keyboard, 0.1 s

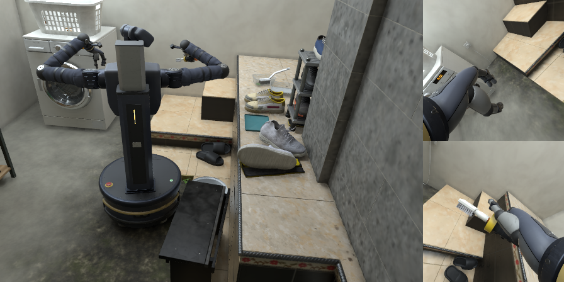R -113 730 2214, 8 98 19, 24 -20 95, 0, tips 66 96 78, 21 45 90, 5 41 84, -11 40 79, -29 45 71. L -714 728 2074, 0 100 0, -33 0 -94, 50, tips 15 -14 124, 23 -79 125, 6 -79 125, -10 -40 66, -22 -39 60. Base. Camera 1564, 3 53 85, 100 -6 0

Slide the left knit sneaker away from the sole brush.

L> x1
